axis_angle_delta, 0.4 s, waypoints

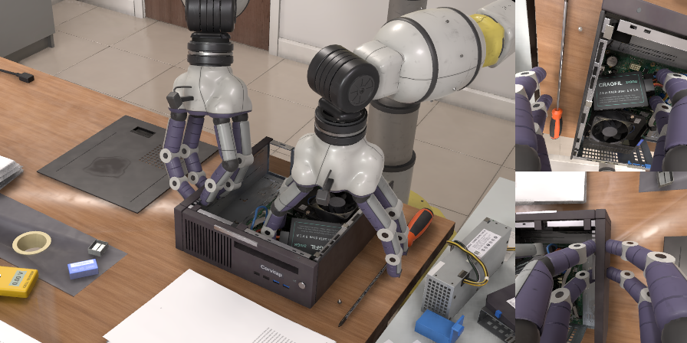R 998 122 81, 30 21 -93, 11 -98 -19, 10, tips 29 -18 233, 29 18 233, -29 21 233, -29 -7 233. L 941 371 48, -7 0 -100, 31 -95 -2, 202, tips 29 115 235, 29 -115 234, -29 -116 235, -29 115 235. Camera 1924 924 930, -67 -50 -55, -61 79 2

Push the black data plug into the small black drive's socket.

right position: 0.0 0.1 0.2; rotation: 0.97 -0.14 -0.18 1.2; gripper: 0.0; thumb: 0.0 3.5 -2.0; index: 0.1 -3.8 -1.9; middle: 0.1 -3.6 -1.7; ring: 0.1 2.4 -1.1
left position: -0.1 0.0 -0.2; rotation: -0.30 0.23 -0.93 0.2; gripper: 20.2; thumb: 0.0 0.0 0.0; index: 0.0 0.0 0.0; middle: 0.0 0.0 0.0; ring: 0.0 0.0 0.1
